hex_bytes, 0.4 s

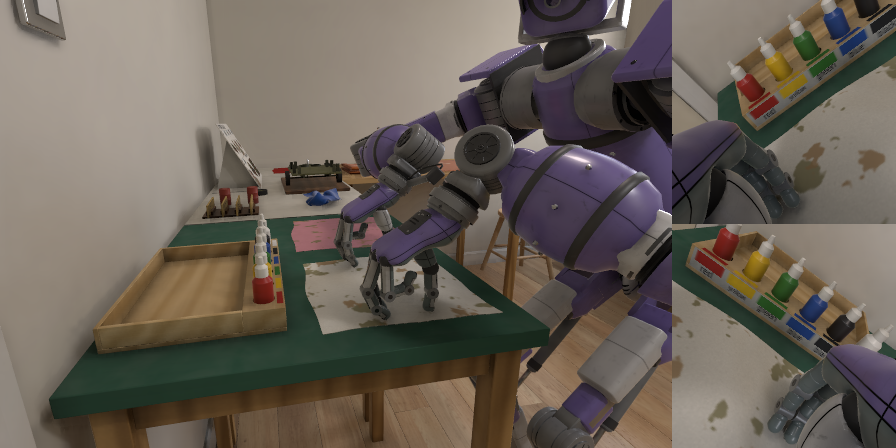R 43 244 651, -3 100 0, -99 -3 -17, 48, tips 14 1 124, 24 65 126, 7 65 126, -10 40 66. L 77 244 462, -2 100 0, 98 2 17, 49, tips 15 -2 124, 24 -66 126, 6 -66 125, -10 -41 66. Base. Camera 259, -1 26 96, 100 3 0

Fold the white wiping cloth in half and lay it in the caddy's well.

801850801800800800B6F8027BD7FC7FF7A28018017A48018008008007FE7B0808800800800B988008008007FB8598038008557FF800800800800800800
